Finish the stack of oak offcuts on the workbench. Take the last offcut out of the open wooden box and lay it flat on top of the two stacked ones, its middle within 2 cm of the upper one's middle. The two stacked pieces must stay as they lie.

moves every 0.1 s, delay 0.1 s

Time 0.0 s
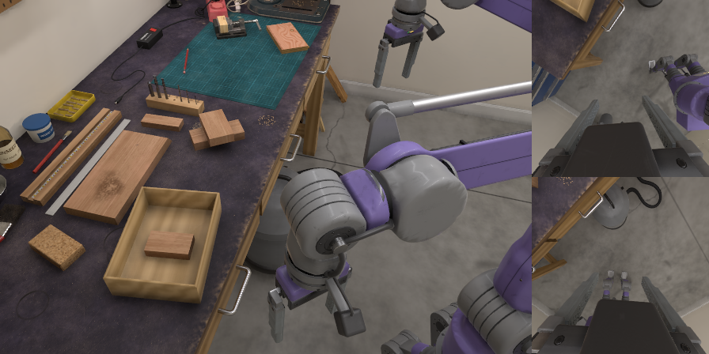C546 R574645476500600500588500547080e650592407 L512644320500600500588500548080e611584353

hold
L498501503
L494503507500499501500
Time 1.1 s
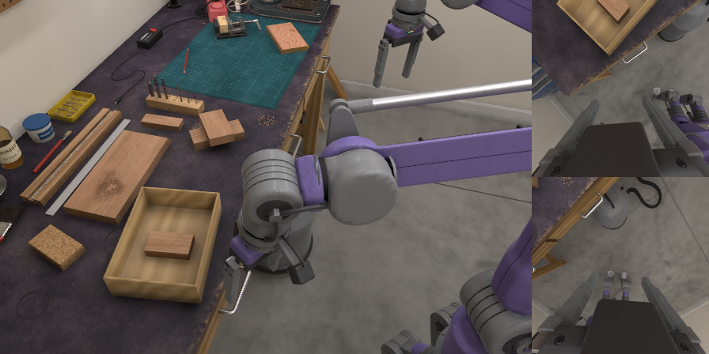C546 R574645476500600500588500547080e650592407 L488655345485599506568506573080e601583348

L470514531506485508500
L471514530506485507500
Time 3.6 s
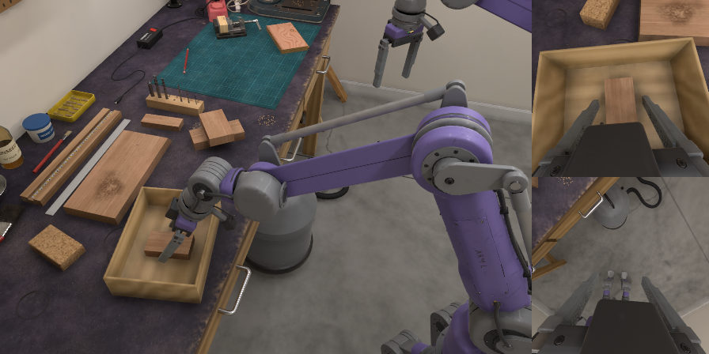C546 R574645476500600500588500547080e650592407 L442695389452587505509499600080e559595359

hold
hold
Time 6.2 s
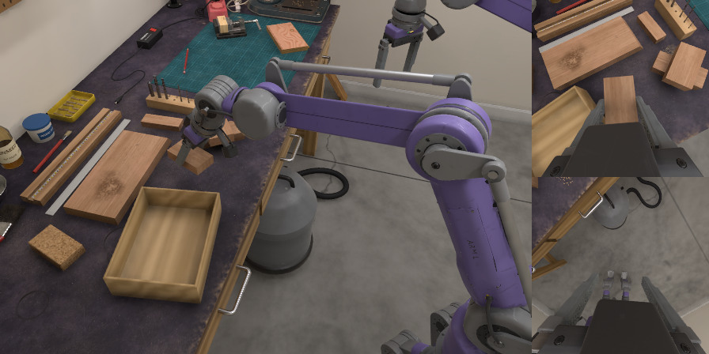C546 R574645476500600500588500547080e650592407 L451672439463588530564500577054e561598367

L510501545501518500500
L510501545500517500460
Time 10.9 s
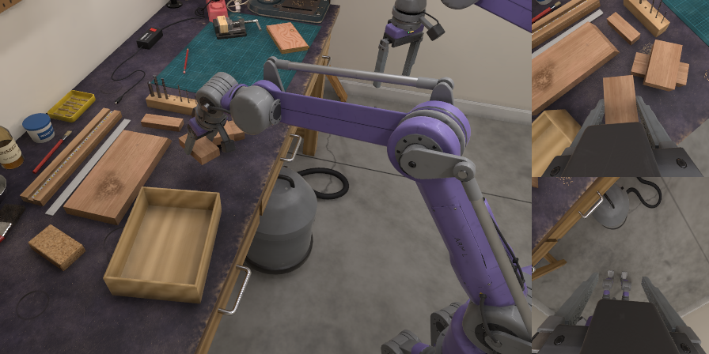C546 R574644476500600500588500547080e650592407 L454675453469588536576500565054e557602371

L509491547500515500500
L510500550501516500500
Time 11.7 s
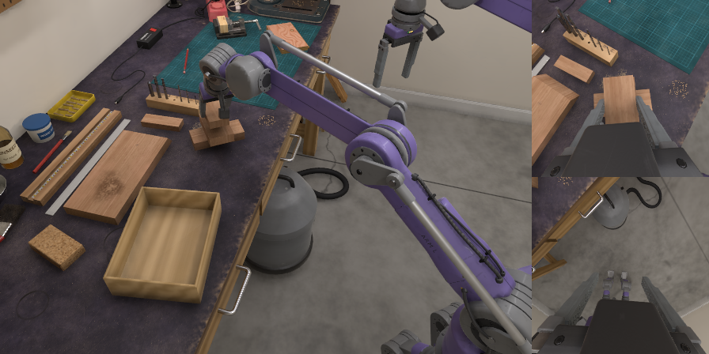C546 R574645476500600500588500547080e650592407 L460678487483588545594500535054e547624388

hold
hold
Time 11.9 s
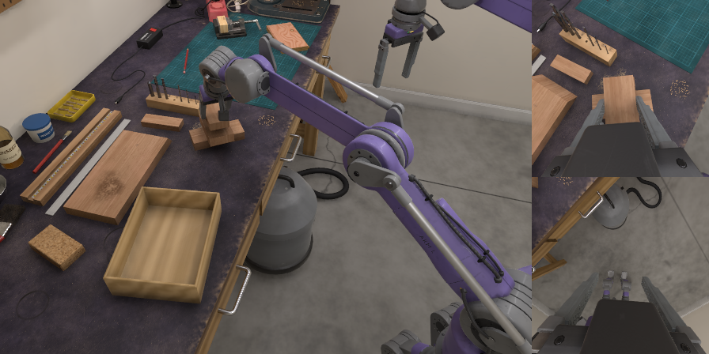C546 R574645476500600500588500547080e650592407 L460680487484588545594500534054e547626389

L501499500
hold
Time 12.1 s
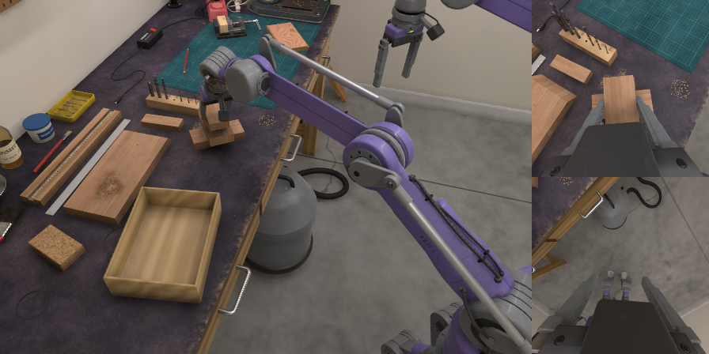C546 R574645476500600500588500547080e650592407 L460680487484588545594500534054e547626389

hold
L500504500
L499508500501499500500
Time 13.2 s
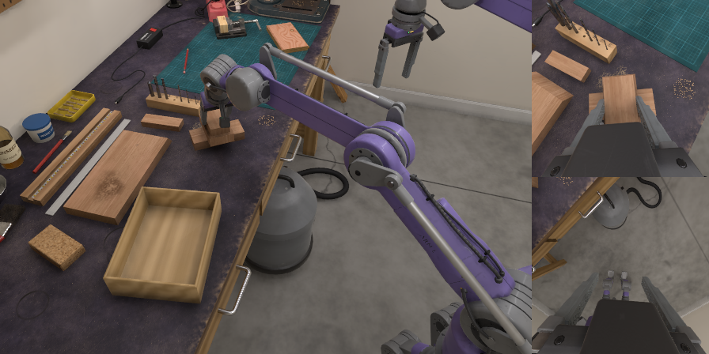C546 R574645476500600500588500547080e650592407 L460685487483588545594500535054e547625388

hold
L500501501500500500526
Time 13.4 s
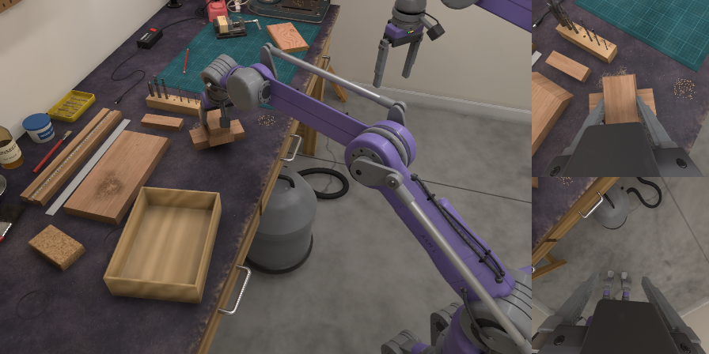C546 R574645476500600500588500547080e650592407 L460684487483588545593500535054e547624388

hold
hold
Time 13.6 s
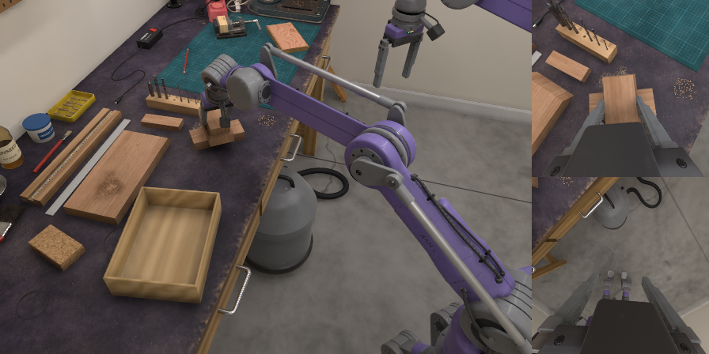C546 R574645476500600500588500547080e650592407 L460685487483588545593500535055e547625388

hold
hold
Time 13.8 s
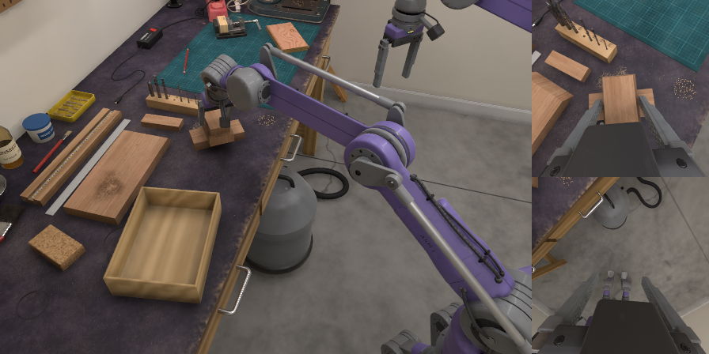C546 R574645476500600500588500547080e650592407 L460685487483588545594500535076e547625388

hold
L500499499
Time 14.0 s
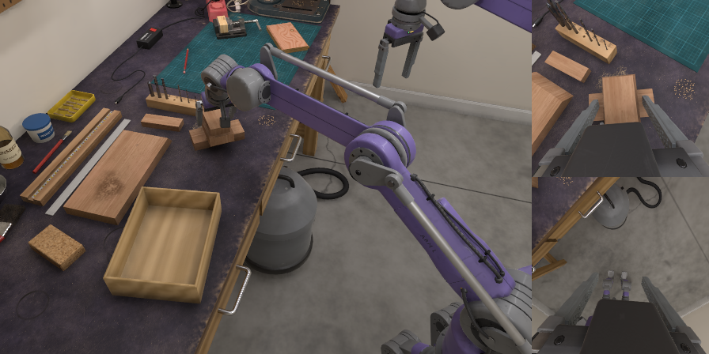C546 R574645476500600500588500547080e650592407 L460685488483588545593500535080e547625388

L501495497
L502489494
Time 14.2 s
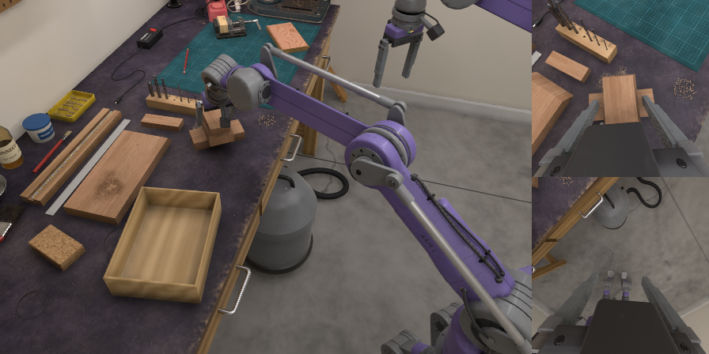C546 R574645476500600500588500547080e650592407 L461684487483588545594500535080e547624388

L504478488
L506468483
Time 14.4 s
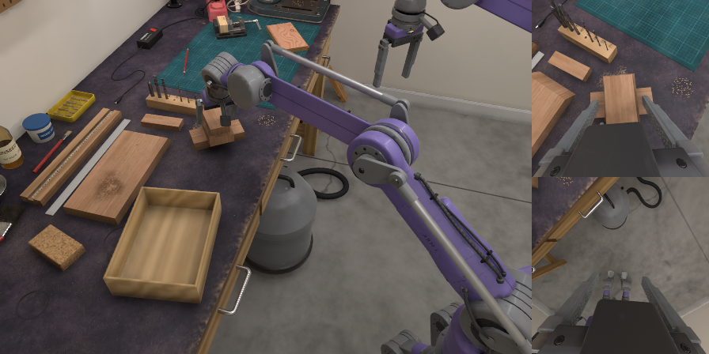C546 R574645476500600500588500547080e650592407 L461680485483588545594500535080e549620386

L507463481
L506465482
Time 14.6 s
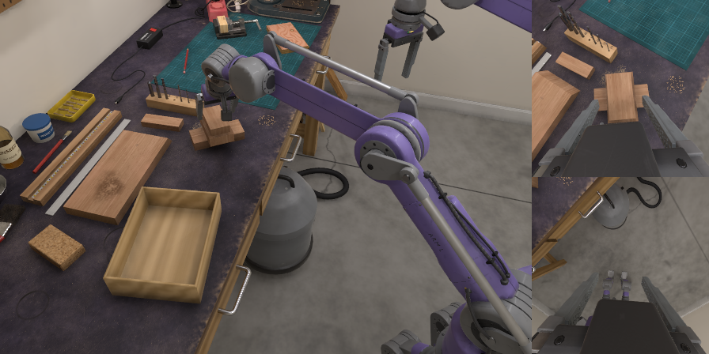C546 R574645476500600500588500547080e650592407 L463674482483588545594500535080e550618385

L505474487
L503484492
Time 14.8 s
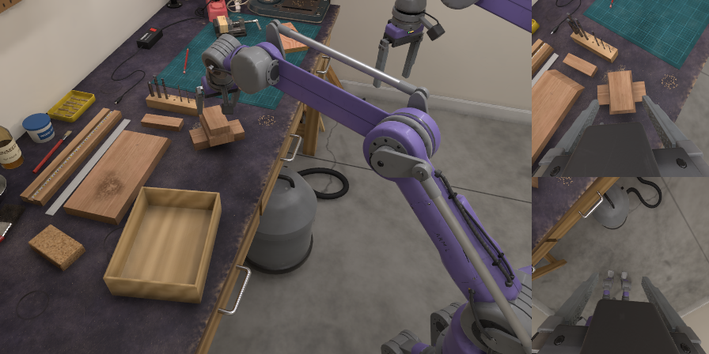C546 R574644476500600500588500547080e650592407 L464666478483588545593500536080e552613382

L501492496
hold
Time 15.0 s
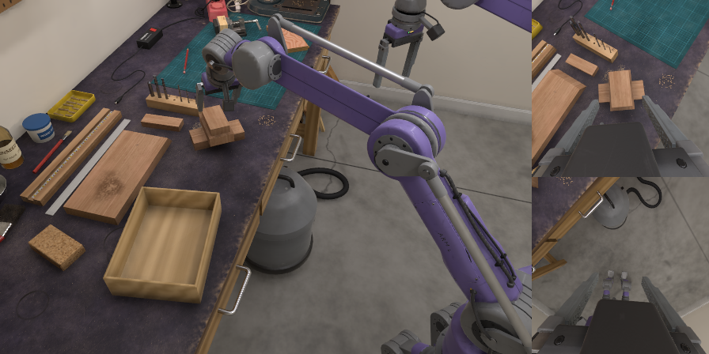C546 R574645476500600500588500547080e650592407 L464664477483588545594500535080e553611381

hold
hold
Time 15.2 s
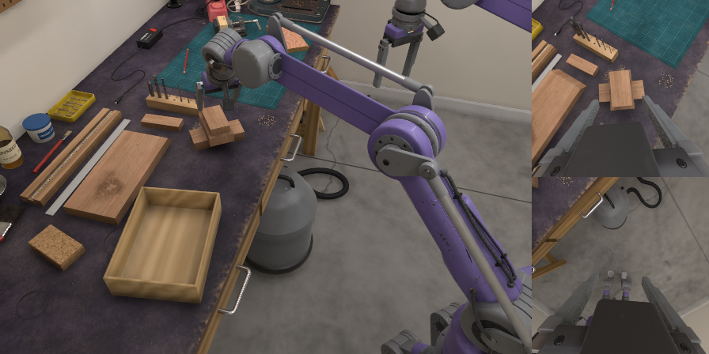C546 R574645476500600500588500547080e650592407 L464663476483588545594500535080e554611380

hold
hold
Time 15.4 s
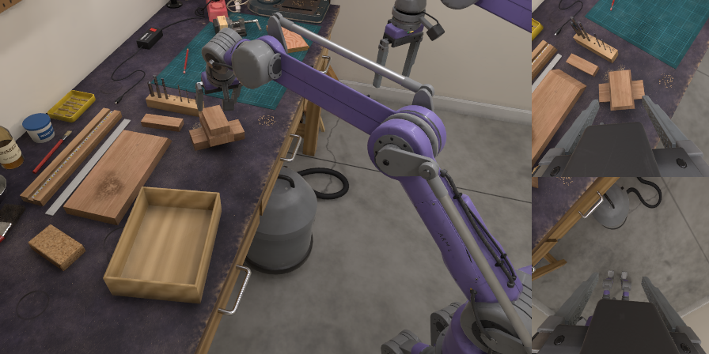C546 R574645476500600500588500547080e650592407 L464663476483588545594500535080e554611380

hold
hold
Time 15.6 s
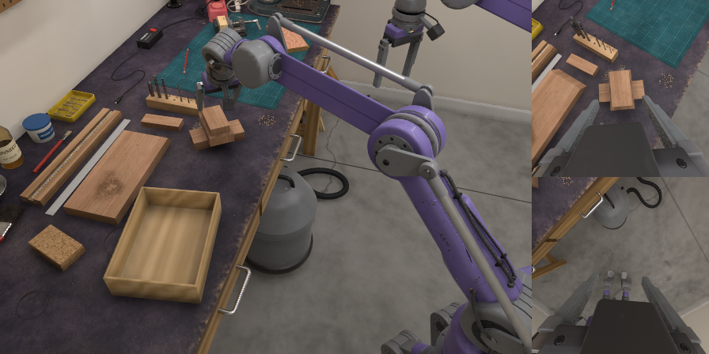C546 R574645476500600500588500547080e650592407 L464664476483588545594500535080e553611380

hold
hold
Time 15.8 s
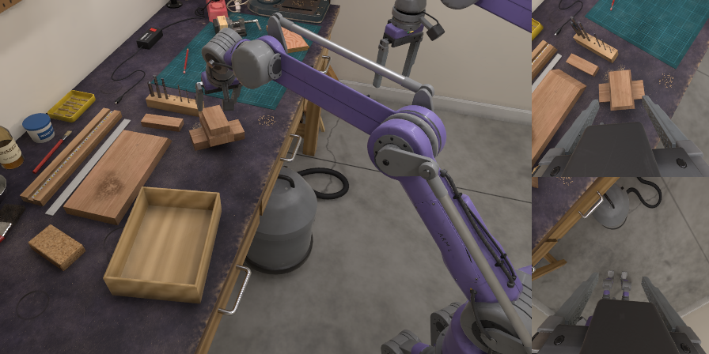C546 R574645476500600500588500547080e650592407 L464664476483588545594500535080e553611380

done
